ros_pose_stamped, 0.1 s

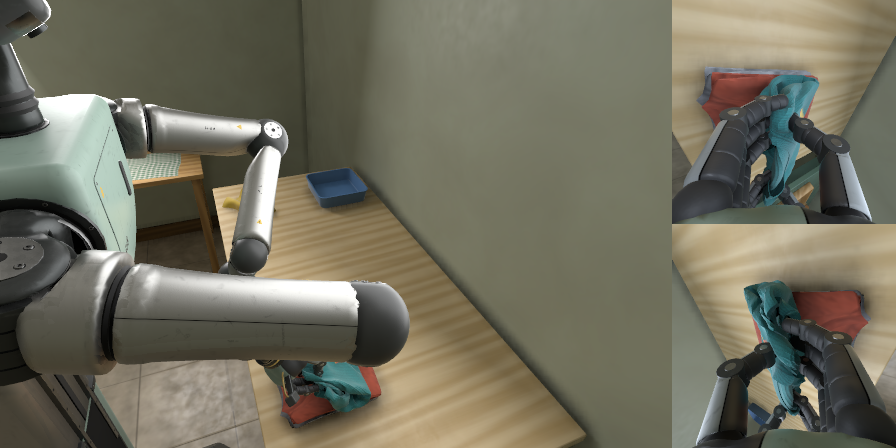R 399 -78 136, 53 6 -85, -85 3 -53, 4, tips 0 -8 143, 23 7 145, 0 14 147, -23 6 144. L 403 60 136, 53 -6 -84, 85 4 53, 3, tips 0 9 145, 23 -5 145, 0 -12 147, -23 -6 146. Base. Camera 268 -572 897, 28 77 -57, 94 -34 0
right_pose: {position: {x: 0.3991, y: -0.0779, z: 0.1362}, orientation: {x: -0.674, y: 0.685, z: -0.172, w: 0.218}}
right_gripper: {position: 0.0042}
right_thumb: {thumb_x: 0.0000, thumb_y: -0.0079, thumb_z: 0.1427}
right_index: {index_x: 0.0230, index_y: 0.0069, index_z: 0.1450}
right_middle: {middle_x: 0.0000, middle_y: 0.0140, middle_z: 0.1471}
right_ring: {ring_x: -0.0230, ring_y: 0.0060, ring_z: 0.1445}
left_pose: {position: {x: 0.4030, y: 0.0597, z: 0.1359}, orientation: {x: 0.672, y: 0.686, z: 0.170, w: 0.221}}
left_gripper: {position: 0.0033}
left_thumb: {thumb_x: 0.0000, thumb_y: 0.0093, thumb_z: 0.1447}
left_index: {index_x: 0.0230, index_y: -0.0046, index_z: 0.1455}
left_middle: {middle_x: 0.0000, middle_y: -0.0117, middle_z: 0.1475}
left_ring: {ring_x: -0.0230, ring_y: -0.0065, ring_z: 0.1460}
base: {forward: 0.0000, left: 0.0000, turn_left: 0.000}

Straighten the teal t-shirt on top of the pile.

right_pose: {position: {x: 0.3905, y: -0.0782, z: 0.1192}, orientation: {x: -0.671, y: 0.683, z: -0.178, w: 0.227}}
right_gripper: {position: 0.0000}
right_thumb: {thumb_x: 0.0000, thumb_y: 0.0038, thumb_z: 0.1367}
right_index: {index_x: 0.0230, index_y: 0.0025, index_z: 0.1431}
right_middle: {middle_x: 0.0000, middle_y: 0.0023, middle_z: 0.1429}
right_ring: {ring_x: -0.0230, ring_y: 0.0035, ring_z: 0.1430}
left_pose: {position: {x: 0.3953, y: 0.0594, z: 0.1192}, orientation: {x: 0.671, y: 0.683, z: 0.178, w: 0.228}}
left_gripper: {position: 0.0000}
left_thumb: {thumb_x: 0.0000, thumb_y: 0.0027, thumb_z: 0.1420}
left_index: {index_x: 0.0230, index_y: -0.0033, index_z: 0.1448}
left_middle: {middle_x: 0.0000, middle_y: -0.0033, middle_z: 0.1446}
left_ring: {ring_x: -0.0230, ring_y: -0.0039, ring_z: 0.1449}
base: {forward: -0.0001, left: 0.0000, turn_left: 0.000}
